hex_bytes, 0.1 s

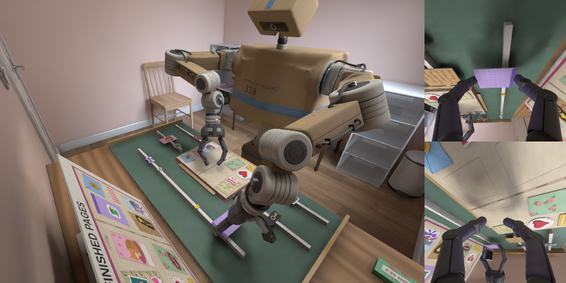R 11 459 601, 2 87 -50, 98 8 18, 30, tips 0 -24 145, 0 22 146. L 52 470 344, -28 91 32, -76 0 -65, 67, tips 0 42 146, 0 -41 147. Base. Camera 524, 1 52 85, 100 -2 0

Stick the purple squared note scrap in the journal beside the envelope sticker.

8767017CD7B581678AC4C80080080080080E806713791861800800800966800800800800800800800800800
